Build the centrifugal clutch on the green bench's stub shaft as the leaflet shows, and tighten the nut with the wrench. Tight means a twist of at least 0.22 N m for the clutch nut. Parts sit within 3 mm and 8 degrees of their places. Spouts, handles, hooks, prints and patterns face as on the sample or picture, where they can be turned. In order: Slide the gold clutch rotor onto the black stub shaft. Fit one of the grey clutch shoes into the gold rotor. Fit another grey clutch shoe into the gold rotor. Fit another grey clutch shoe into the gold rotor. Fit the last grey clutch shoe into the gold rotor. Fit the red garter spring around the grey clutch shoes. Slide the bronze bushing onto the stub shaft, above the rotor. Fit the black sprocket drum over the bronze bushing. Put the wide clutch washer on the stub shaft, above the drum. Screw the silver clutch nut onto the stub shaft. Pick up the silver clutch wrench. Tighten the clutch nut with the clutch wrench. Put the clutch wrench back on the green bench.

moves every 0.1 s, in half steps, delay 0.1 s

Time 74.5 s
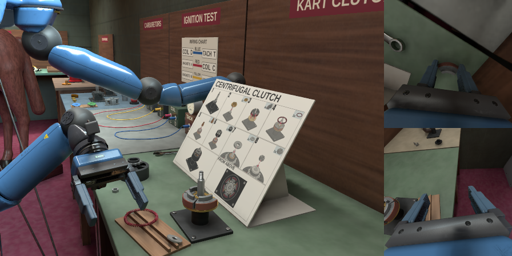C515 R466576389551554433420500439090e372590417 L538594558500600500574500568046e461541537

L500500500500500500483
hold
hold
hold
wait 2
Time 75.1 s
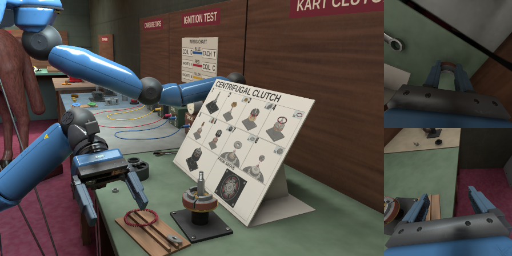C515 R466576389551554433420500439090e372590417 L538594558500600500574500568033e461541537

L499494498
L499480498499500498494
L502464496499502496500
L504452488497504492500
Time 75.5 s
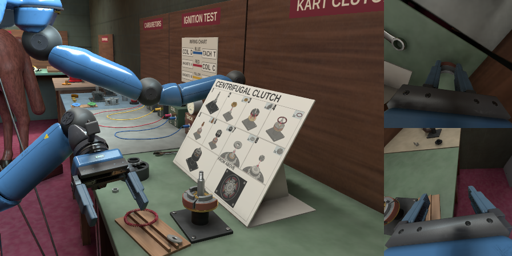C515 R466576389551554433420500439090e372590417 L538590558501600500574499567033e461542537

L507446478493506490500
L512444468492508484500
L518440459489510481500
L520434451488512479500
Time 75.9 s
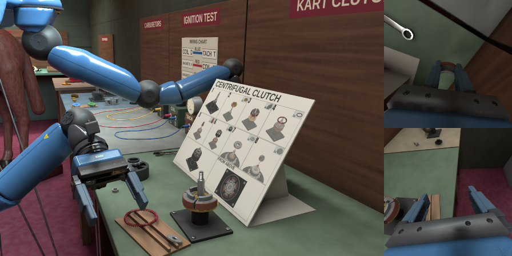C515 R466576389551554433420500440090e372590417 L541578551512599494577494563033e460544536

L524424443487514477500
L527420439486514478500
L529418435487512480500
L531420431490512485500
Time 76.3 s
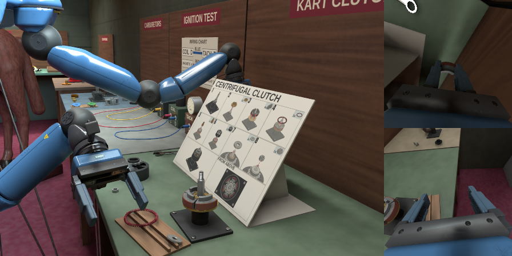C515 R466576389551554433420500440090e372590417 L546561538527595482582487556033e461542533

L532424426495510489500
L533430423497508492500
L529436421499506496500
L524438417502506496500
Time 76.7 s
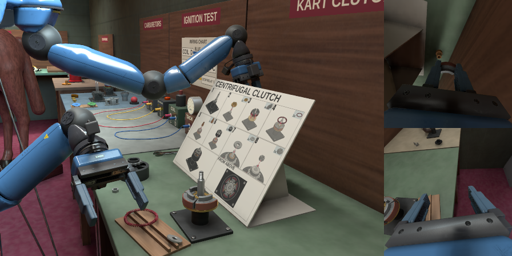C515 R466576389551554433420500440090e372590417 L553545521531592478585484551033e467532526

L519442413503506498500
L512444410503508498500
L507444409503510498500
L502442410504512499500
